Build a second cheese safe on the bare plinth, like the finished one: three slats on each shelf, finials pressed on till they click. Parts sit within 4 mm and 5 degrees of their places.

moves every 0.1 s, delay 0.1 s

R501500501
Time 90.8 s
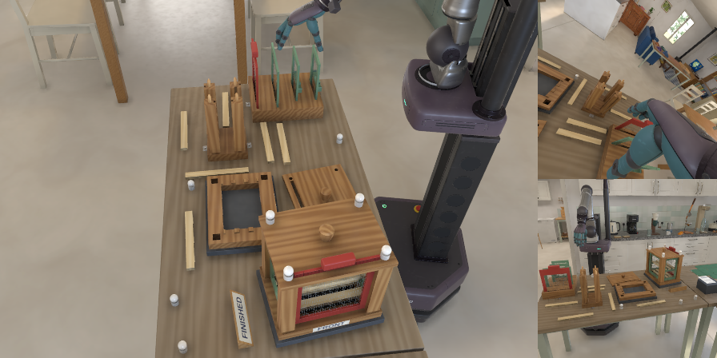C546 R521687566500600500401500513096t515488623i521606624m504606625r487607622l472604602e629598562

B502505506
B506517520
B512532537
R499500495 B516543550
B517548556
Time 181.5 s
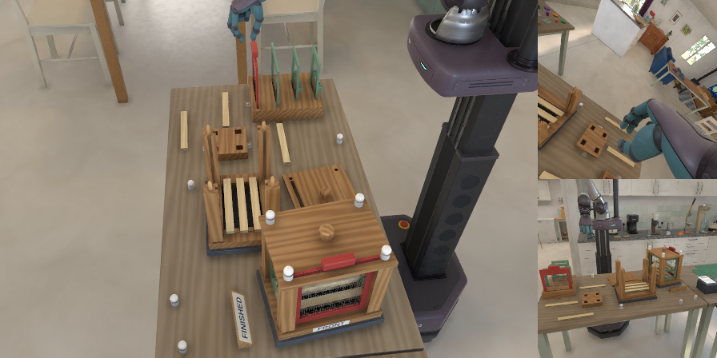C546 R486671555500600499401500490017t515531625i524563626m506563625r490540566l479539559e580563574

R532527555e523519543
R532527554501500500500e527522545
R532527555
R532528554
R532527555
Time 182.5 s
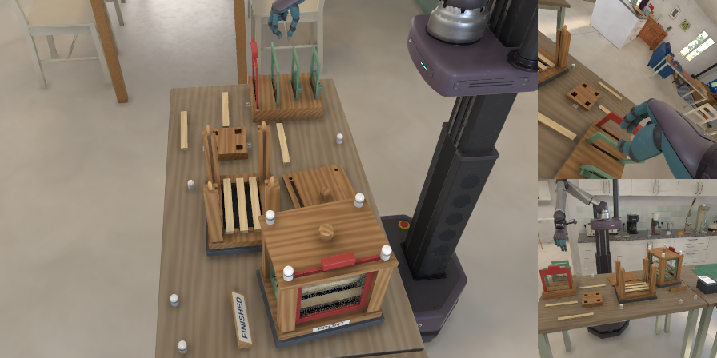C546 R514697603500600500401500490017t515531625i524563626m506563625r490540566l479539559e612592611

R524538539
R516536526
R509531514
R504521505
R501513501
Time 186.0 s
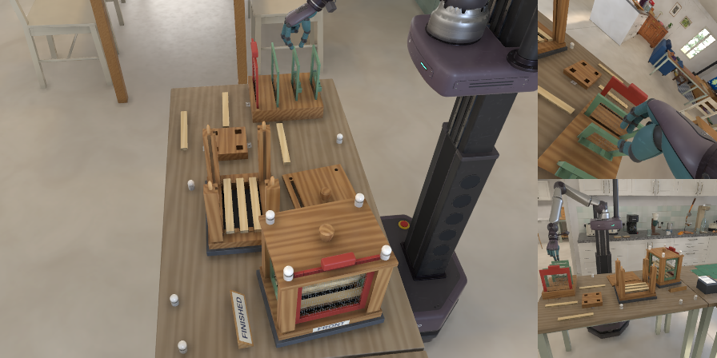C546 R522715616500600500401500490017t515531625i524563626m506563625r490540566l479539559e600592610

Re487493493
hold
hold
hold
hold
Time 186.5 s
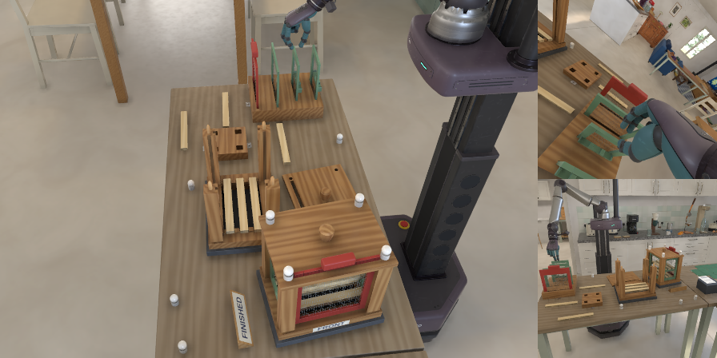C546 R522715616500600500401500490017t515531625i524563626m506563625r490540566l479539559e597591608

R503509499500501501500
R506519499500502502500
R507526499
R505526499
R502520499
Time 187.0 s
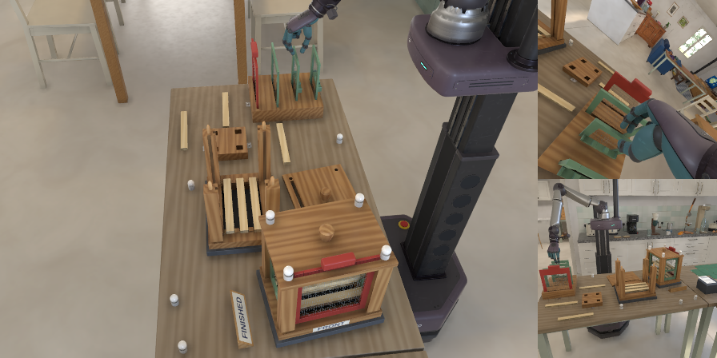C546 R523722616498600500400498491017t515531625i524563626m506563625r490540566l479539559e601599613

R501513499
R501507499
R501504499
hold
hold
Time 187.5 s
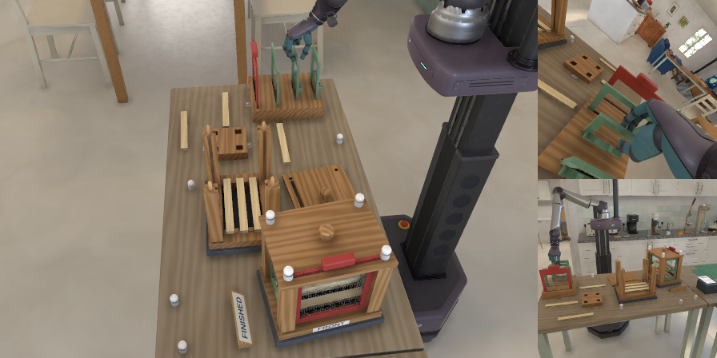C546 R523726616498600500400498491017t515531625i524563626m506563625r490540566l479539559e602604615

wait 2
R499499498
R498499498
R497499498
hold
R500499499
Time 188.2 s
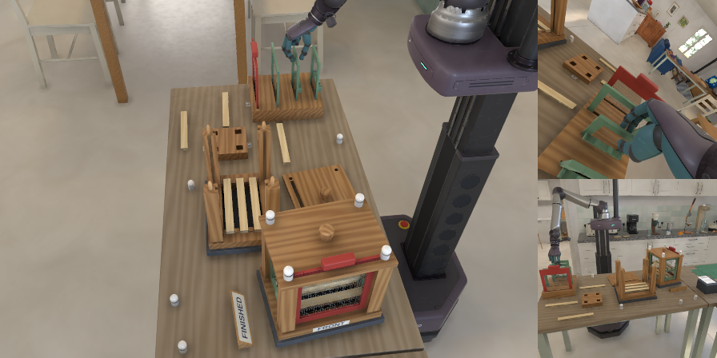C546 R522726616498600500400498491017t515531625i524563626m506563625r490540566l479539559e601604614

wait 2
Rt500506500i500494500m500495500
hold
Rt500506500i500494500m500495500
Rt500506500i500494500m500495500
Rt500505500i500494500m500495500
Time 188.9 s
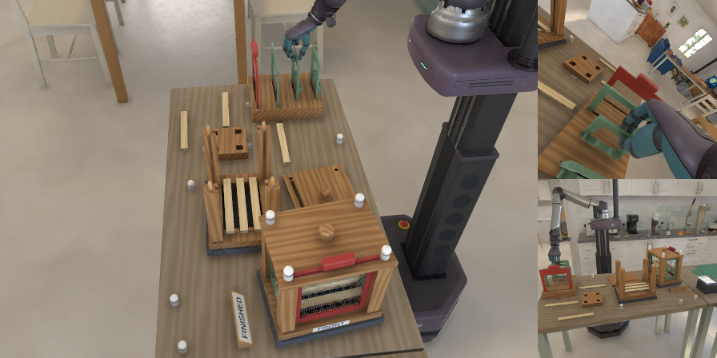C546 R522726616498600500400498491005t515537625i524557626m506557626r490540566l479539559e601604614

Rt500500499i500498499m500494499
Rt501506498i499497499m500498499
Rt501508497i499497498r500500497l500500498
Rt501508498m500500499
Rt501506498r500500497l500500497
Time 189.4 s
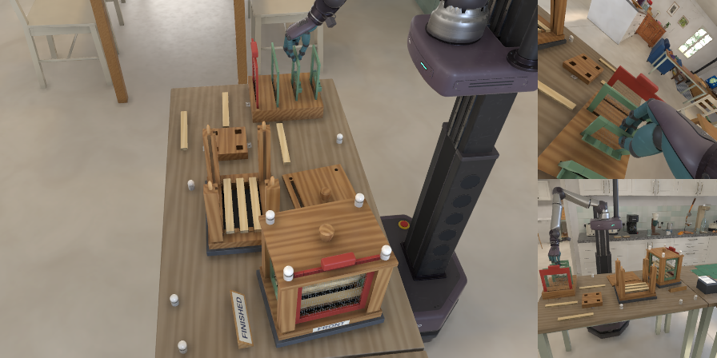C546 R522726616498600500400498491004t515537625i524555626m506556626r490540564l479539558e601604614

R501498499m500498499r500501498
R501495499
R501488499r500501498l500501499
R501479499
R501468498e492466484
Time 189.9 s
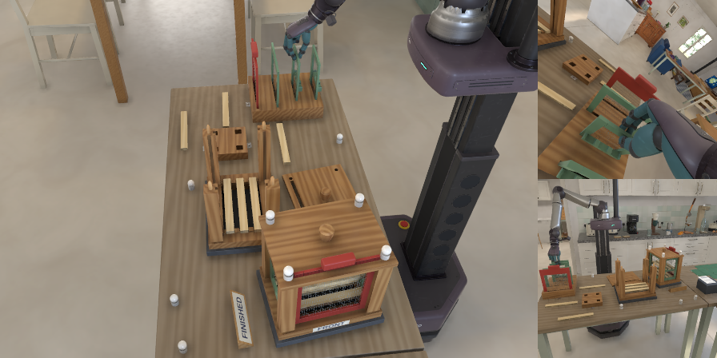C546 R522723616498600500400498491004t515537624i524555626m507556626r490541561l478540556e601600613

R500457496500499500500e491457478
R499447494500498500500
R499441490500497500500
R498438484500496500500
R496438477500494500500
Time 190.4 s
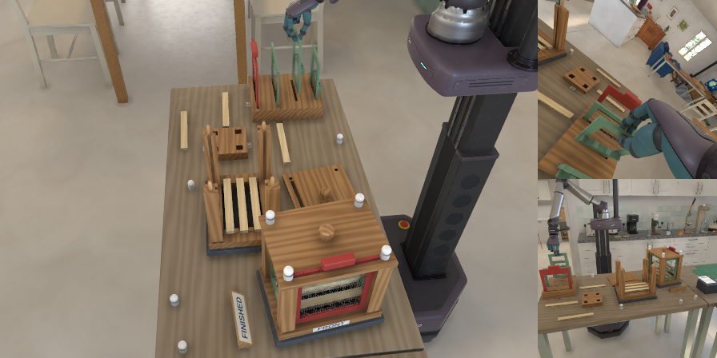C546 R522701613498600500401498488004t515537624i524555626m507556626r490541561l478540555e599579601

R496449477499494500500
R498470484
R500488493
hold
hold
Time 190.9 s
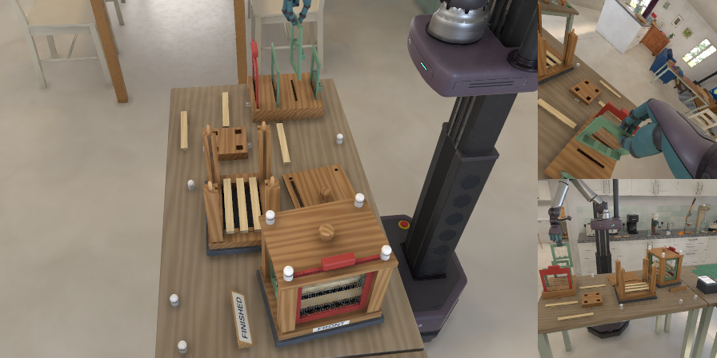C546 R520688607498600499401498483004t515537624i524555626m507556626r490541561l478540555e598569591

hold
hold
hold
R501500500
hold
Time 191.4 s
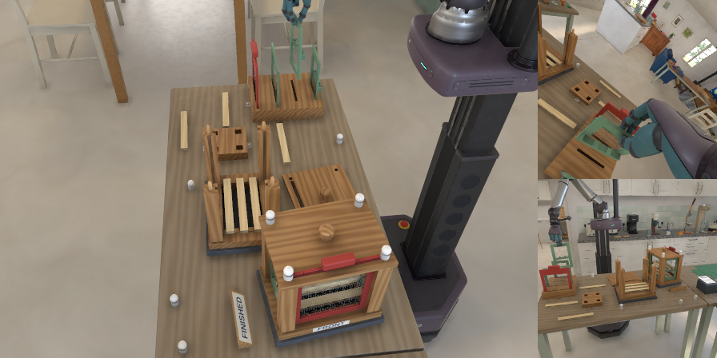C546 R520688607498600499401498483004t515537624i524555626m507556626r490541561l478540555e598569591

hold
hold
R498482484501496500500
R495465469501491500500
R491454454501487501500
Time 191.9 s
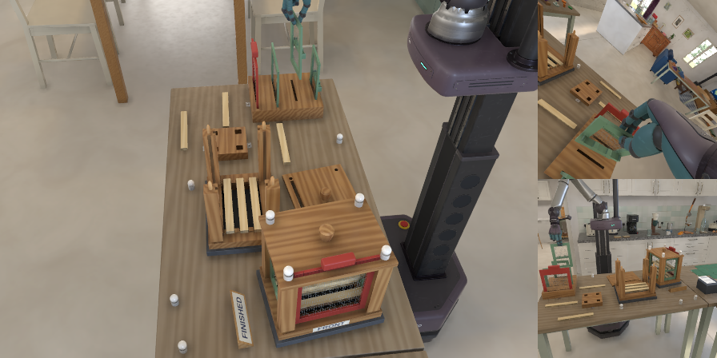C546 R519683604498600500402498479004t515537624i524555626m507556626r490541561l478540555e598565587

R490455448500486501500
R489460444500485501500
R488465442500484500500
R488469440500484500500
R488472438500483500500
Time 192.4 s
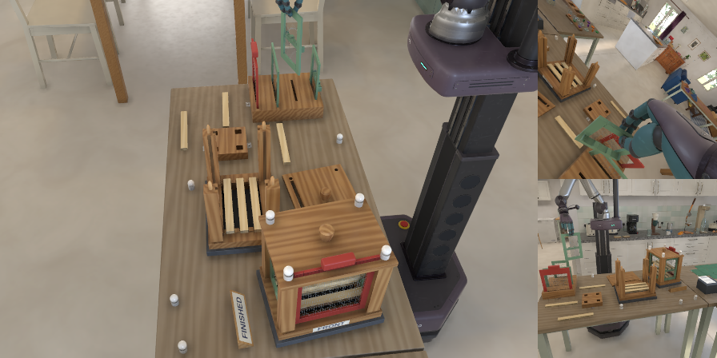C546 R514666579497600500410497457004t515537624i524555626m507556626r490541561l478540555e598555571

R487475437500483501500
R487478435500482501500i500497499m499497498
R487481435500482501500
R487482434500482501500
R486484435500482501500
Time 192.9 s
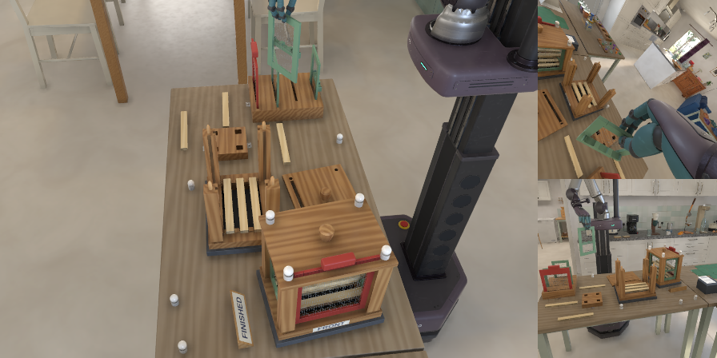C546 R507657551496600500424497435004t515537624i525555626m506556625r490541561l478540555e596551562

R486486434500482501500
R487488434500481501500
R487489434500481501500
R487490434501482501500
R487491433501482501500
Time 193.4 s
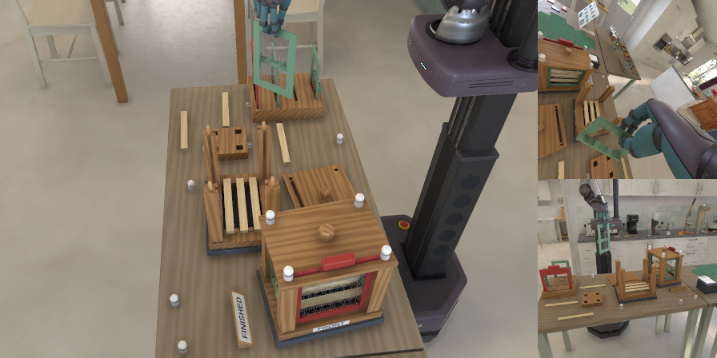C546 R500652522495600500446497416004t515537624i525555626m506556625r490541561l478540555e587552557

R487492433501482501500
R486493433500481502500e467511485
R486494433500481502500
R487495433500481501500
R487497434501482501500
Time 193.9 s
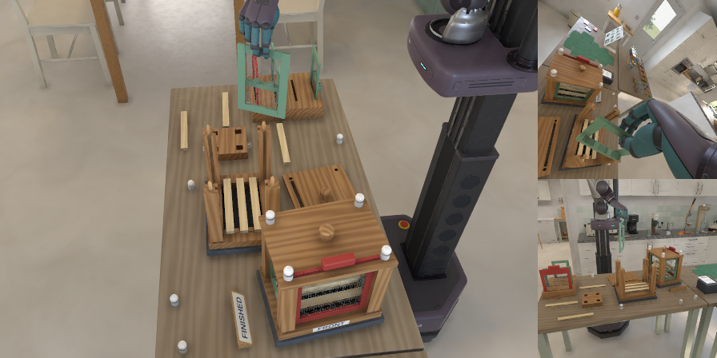C546 R493649493494600499472498404004t515537624i525555626m506556625r490541561l478540555e573557551

R487498434501482501500
R487501435501482501500
R488504437500483501500
R489509444500484501500
R491513452500487502500
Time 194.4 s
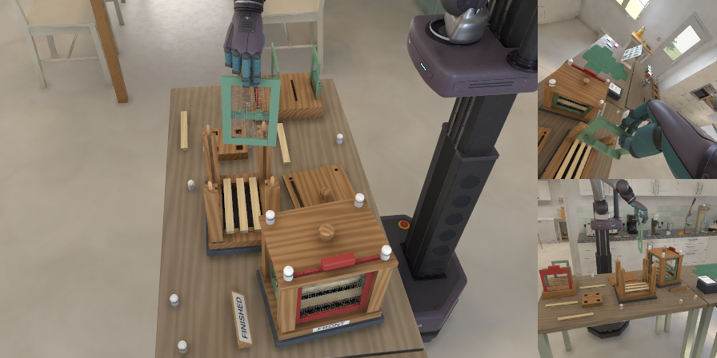C546 R487650464493600499498499400004t515537624i525555626m506556625r490541561l478540555e556567539

R493516464500490502500
R496517475500493501500
R498516487
R499513495500498500500
R500508499
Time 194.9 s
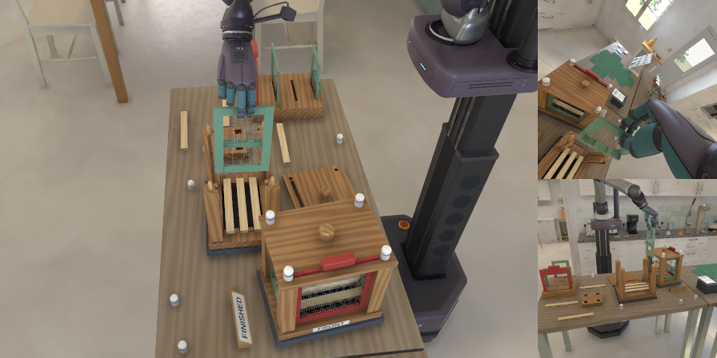C546 R484658453493600499509500400004t515537624i525555626m506556625r490541561l478540555e548576532

R501504501
R502502501
hold
hold
hold
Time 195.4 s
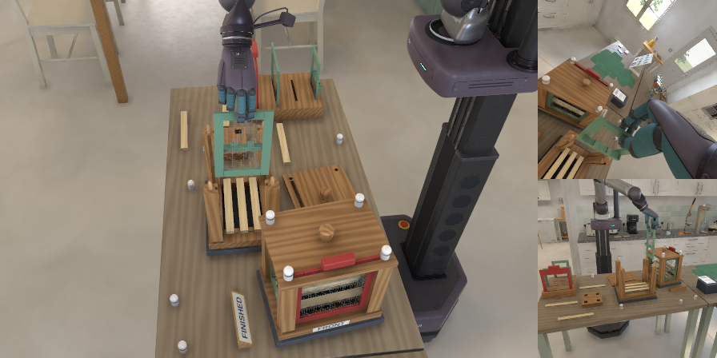C546 R484659453492600499509500400004t515537624i525555626m506556625r490541561l478540555e547576532

hold
R501499502
R501499503
R501499504
Ri498497499m500498499
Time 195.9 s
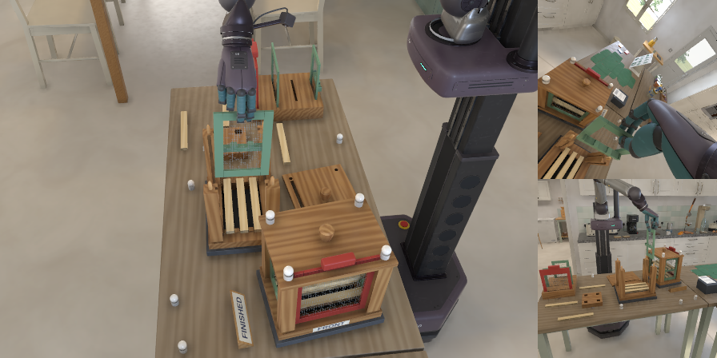C546 R484660453493600499509500400004t515537624i525555626m506556625r490541561l478540555e547576532

hold
hold
hold
R500500502t500510497i499495498m500496498l501500499
R500502501t501514496i499492498m500494498r500500498l500500498
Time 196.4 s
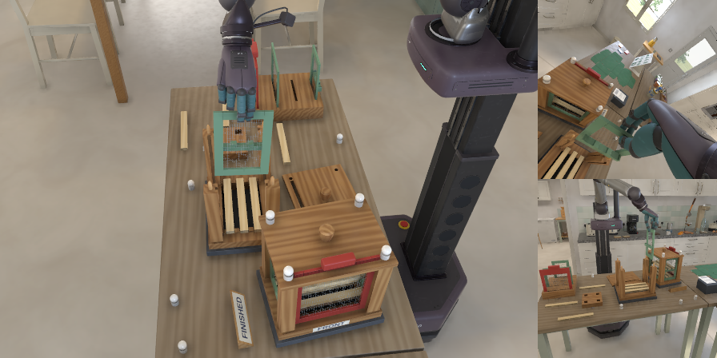C546 R484660453492600499509500400003t515537624i523555626m506556625r490541561l479540555e547576532

R499506501500501500500t501514495r500500497
R499510500m500494497l500501498
R499512501i498493497r500501498l500501498
R500512501500501501500r499501498
R500510501
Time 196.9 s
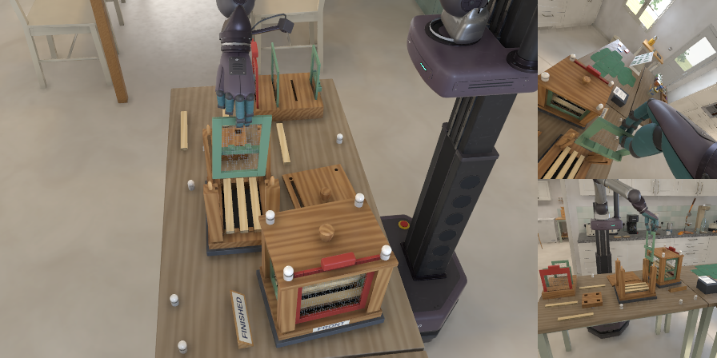C546 R483664453492600499508500400002t514538624i523554626m507556625r490542557l478541552e546578532

R501508501
R501505501
hold
hold
hold
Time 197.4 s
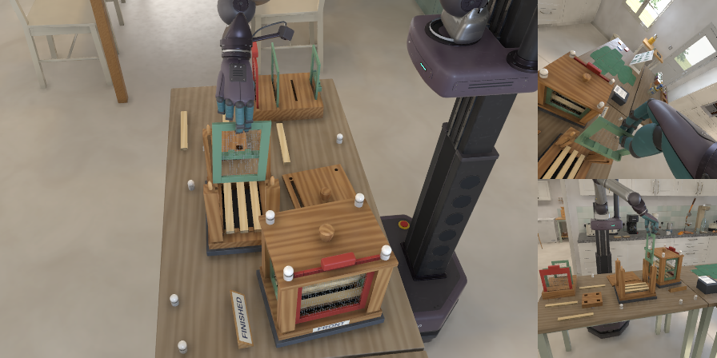C546 R483667453492600499507500400002t514538624i523555626m507556625r490542557l478541552e545579531

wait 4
R502498501
hold
hold
R501499501
hold
hold
R502499500500501500500
R503499499
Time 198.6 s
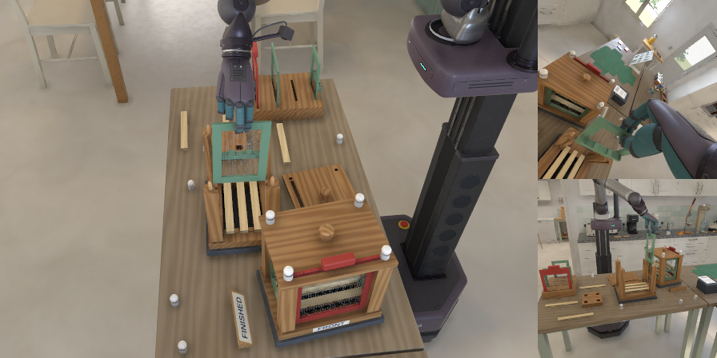C546 R483666453492600499507500400002t514538624i523555626m507556625r490542557l478541552e545579531

R503499497500502500500
R503500497500502500500
R503500497500502500500
R503500498
R502499499500501500500
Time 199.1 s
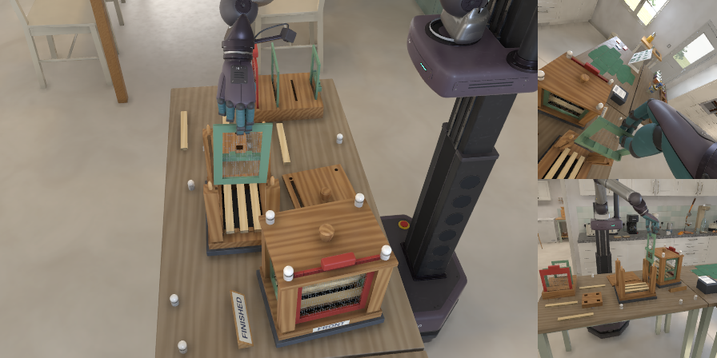C546 R484667451492600500505500400002t514538624i523555626m507556625r490542557l478541552e545579530

hold
hold
hold
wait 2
R501500501499501500500
R501501501
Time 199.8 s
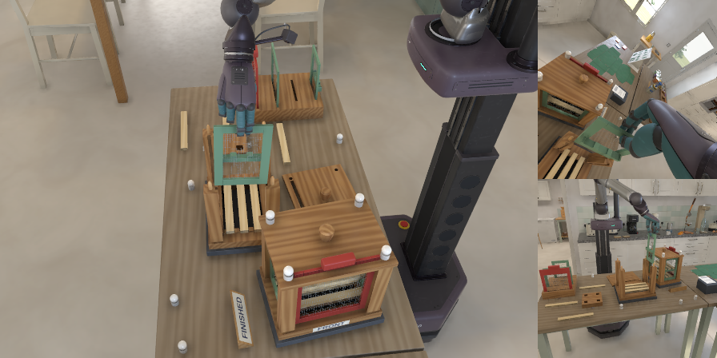C546 R484667451492600500504500400002t514538624i523555626m507556625r490542557l478541552e545579530

R501503502
R501503502
R501504501
R501504501
hold
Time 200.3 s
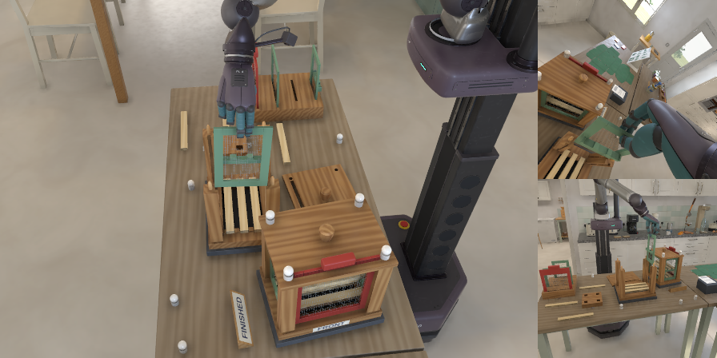C546 R484669451492600499503499400002t514538624i523555626m507556625r490542557l478541552e545580530

hold
hold
R502498502
R503498502
R504499502
R504500501
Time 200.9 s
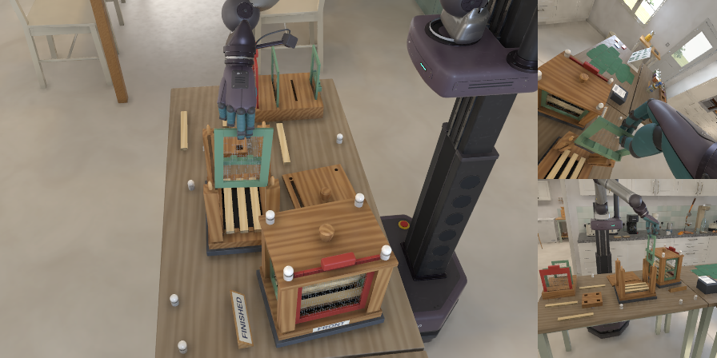C546 R484669451492600499503499400002t514538624i523555626m507556625r490542557l478541552e545579530

R503502501
R502504501
R502506501
R501506502
R501504502
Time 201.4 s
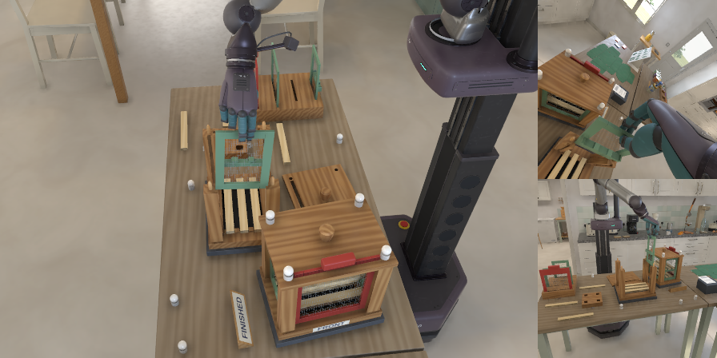C546 R485671451492600499503499400002t514538624i523555626m507556625r490542557l478541552e544580530

R501502502t503513496r500501499l500501499
hold
hold
hold
R498505503499500498500
R494511506497500496500
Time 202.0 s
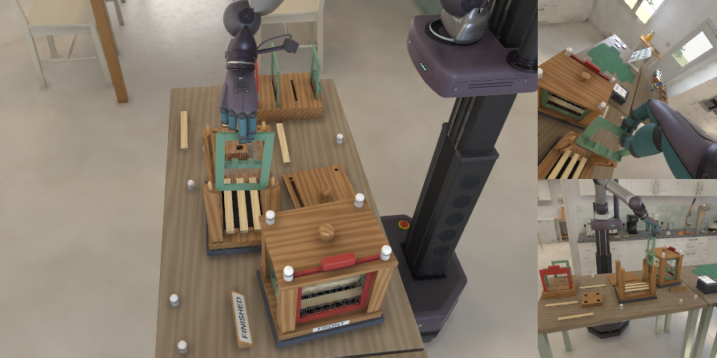C546 R485672451493600499503499400002t515538624i523555626m507556625r490543556l478542551e544581531

R491518508496500494500
R490523509496500494500
R494532506497500495500
R498540504
R501546502
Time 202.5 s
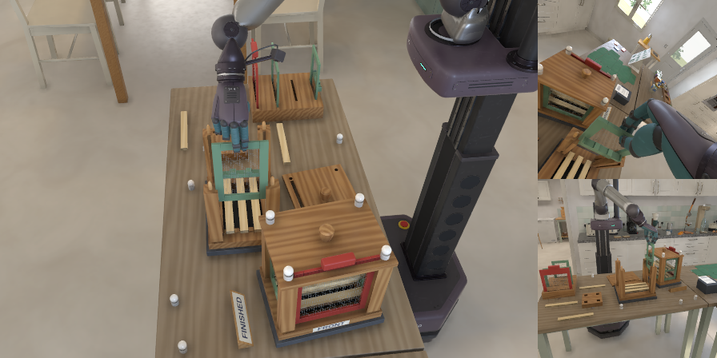C546 R481685453501600494503494400002t515538624i523555626m507556625r490543556l478542551e537592533

R501549501
R501550501
R501549501
R502545501
R502538501
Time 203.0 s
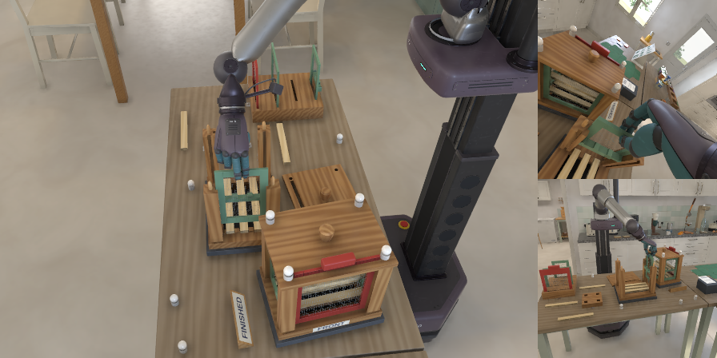C546 R481706453501600494503494400002t515538624i523555626m507556625r490543556l478542551e531607532

R501528502
R501519502
R501513501
R501509501
hold
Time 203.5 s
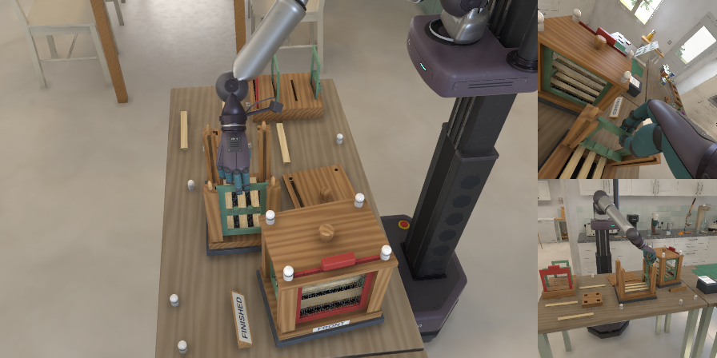C546 R481716453501600494503494400002t515538624i523555626m507556625r490543556l478542551e530614531

R501502501
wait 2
Rt501507498i500497499m499497499
R502499501t501500500i500500501m500500501
R502498502t500498500i500502500m500502500
R502496502t500496500i500504500m501504500
R501488501t500491500i500508499m500509499r500499502l500499501
R501478502i500509500r501497503l501498504
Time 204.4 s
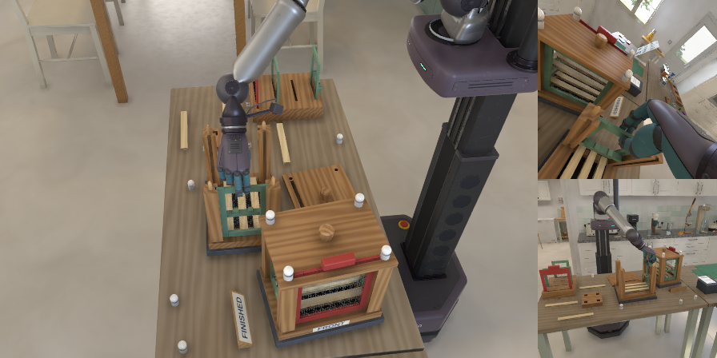C546 R481716453501600494503494400009t514535625i524558626m507559625r490543556l478542551e530613531

R503466509500502500500t501495500m500504500r500499505l501499503
R507458520500505500500i500502500r500499503l501498505
R514463538500510500500r500501505l500500503e516455530
R519475553500514499500r500499505l500500503
R522488564501516499500r500499505l500500502
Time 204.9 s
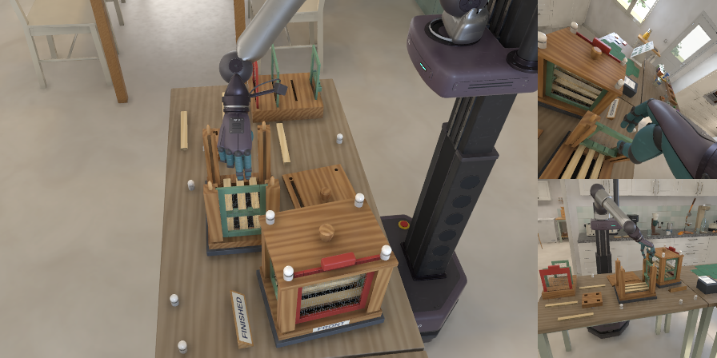C546 R484702461500600494495494400022t515528625i523565626m507565625r490541562l478540557e535597541

R523496566501517499500t500501500r500500502
R524500567501517499500r500500501
R524501566501517499500l501500501
R524501566501517499500
R524501566501517499500
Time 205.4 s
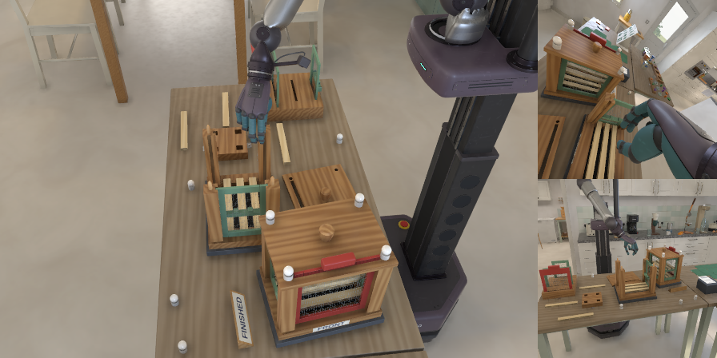C546 R494700490500600495470495405021t515529625i523565626m507565625r490540566l479540559e547587563

R524501566501517499500l500499501
R524501566501517499500
R524501566501517499500
R524501566501517499500
R524501565501517499500
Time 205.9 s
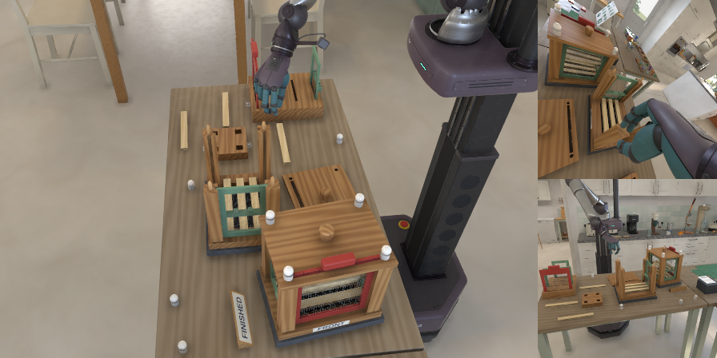C546 R504701519500600497446497416021t515529625i523565626m507565625r490540566l479539560e563583583

R524502565501517499500
R524502566501517500500
R524501566501517500500
R524501565501517500500
R523501565501517499500
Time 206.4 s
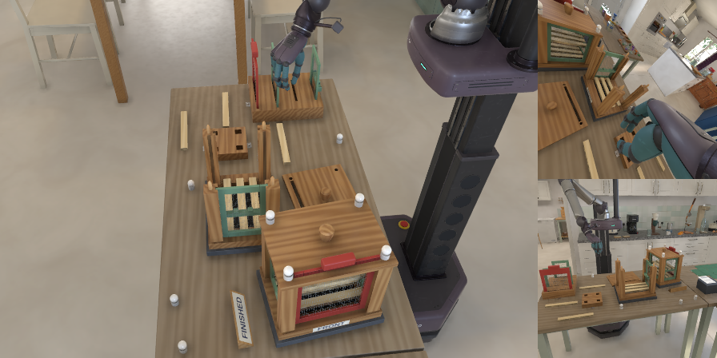C546 R515702548500600497426498433021t515529625i523565626m507565625r490540566l479539560e584582598

R523501565501517499500e543497515
R524501565501517499500e542497512
R524501565501517500500e541498511
R524502565501517500500e539500509
R524502565501518500500e536501507
